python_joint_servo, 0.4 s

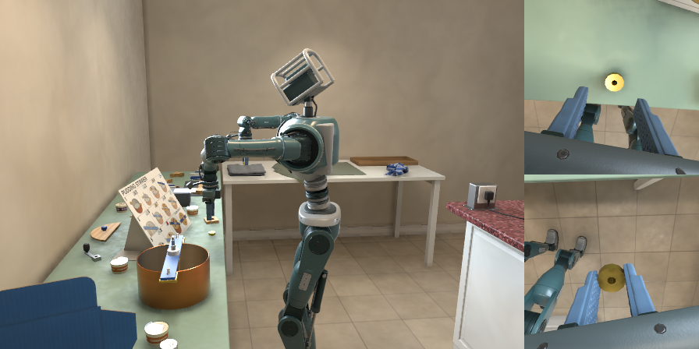R joints 111 79 -106 121 -84 92 15, 364 -345 233, 0 1 -100, 44 -90 -1, 28. L joints 94 33 -115 105 87 -68 78, 423 126 91, 0 1 -100, 10 -100 -1, 53. Torso joints 490. Base. Camera -54 1792 654, 15 -96 -22, -99 -15 1
right.servo_j([1.944, 1.372, -1.854, 2.103, -1.460, 1.603, 0.262])
right.gripper.move(0.028)
left.servo_j([1.647, 0.567, -2.012, 1.840, 1.521, -1.181, 1.366])
left.gripper.move(0.053)
torso.move(0.490)
base.move(0.000, 0.000, 0.000)

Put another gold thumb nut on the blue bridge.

right.servo_j([1.981, 1.465, -1.816, 2.119, -1.441, 1.692, 0.197])
right.gripper.move(0.000)
left.servo_j([1.635, 0.567, -2.016, 1.837, 1.504, -1.169, 1.371])
